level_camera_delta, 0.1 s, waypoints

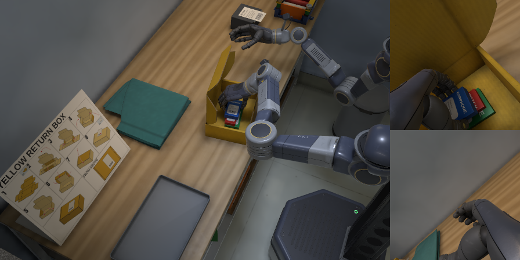R 165 1017 1234, -87 18 -47, -47 0 88, 74, tips 15 2 125, 21 91 126, 4 91 125, -12 92 122, -27 90 109. L 141 1155 1011, 0 100 0, 96 0 -28, 50, tips 15 -12 124, 21 -77 125, 4 -77 125, -12 -77 122, -27 -72 109. Base. Camera 2008, -1 79 61, 100 1 0

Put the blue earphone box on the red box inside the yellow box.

R500500500500500500478t500511500i500489500m500488500r500488500l500490500 L500499500500498501486t500501500i500499500m500499500r500499500l500499500 B500500500
